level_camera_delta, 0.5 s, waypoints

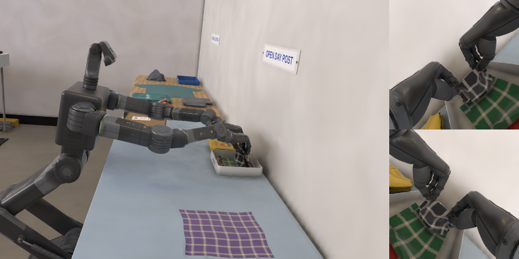R 298 571 1668, 42 88 24, 78 -48 40, 0, tips 16 37 125, 21 52 126, 4 50 125, -12 47 122, -28 48 109. L 289 569 1754, 46 87 -16, -84 49 23, 0, tips 15 -36 124, 21 -51 126, 4 -51 125, -12 -47 121, -28 -49 109. Base. Camera 674, 3 28 96, 100 -10 0

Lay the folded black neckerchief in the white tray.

R464531496498500522500t501517494i499489496m500496498r500500500l500500500 L464532497498500522501t501484494i498513495m501503499r500500500l500499500 B500500500
